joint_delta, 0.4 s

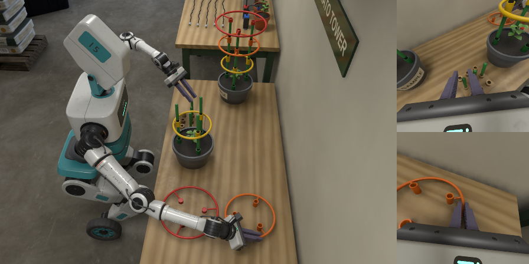R joints 57 38 -23 35 -108 49 -44, 744 -491 19, 76 16 -63, 22 -98 1, 9. L joints 73 88 -69 137 -103 49 22, 452 240 159, 62 -39 -69, -53 -85 0, 30. Torso joints 116. Base. Camera 507 -1111 1333, -1 68 -73, 100 1 -1

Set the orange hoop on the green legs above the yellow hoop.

R494549496668438580666491 L501500501500502501500500 B500500500
